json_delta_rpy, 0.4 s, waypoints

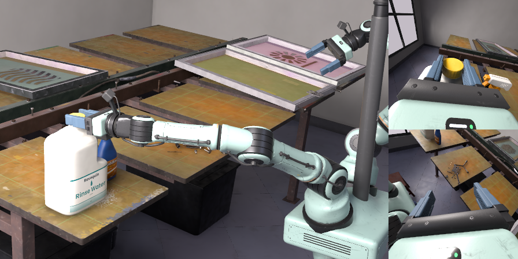R 215 -246 344, 58 60 -55, 81 -48 34, 94. L 556 620 268, 99 7 -10, 7 -100 0, 46. Camera -521 1710 868, 49 -78 -37, -82 -56 8

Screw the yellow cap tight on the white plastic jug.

{"right": {"position": {"x": -0.8, "y": 0.1, "z": 0.8}}, "left": {"position": {"x": 0.0, "y": 0.0, "z": -2.0}, "rotation": {"roll": 0.0, "pitch": 0.0, "yaw": -8.8}, "grip": 0.38}}
